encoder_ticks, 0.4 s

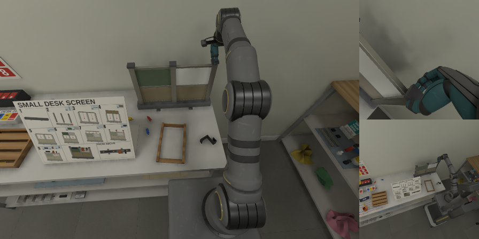R joints 1 35 -6 53 0 60 -7, 633 -45 293, -9 -13 -99, 100 -1 -9, 27, tips 14 19 104, 18 59 105, 4 59 105. Torso joints 581. Base. Camera 13 154 694, 59 -4 -81, -6 -100 0
2054,2447,1976,2655,2046,2726,1973,27,14,19,104,18,59,105,4,59,105,581,0,0,2048

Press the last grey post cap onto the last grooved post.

2106,2392,2012,2764,2123,2630,1937,12,15,27,103,18,55,104,3,56,104,581,0,0,2048
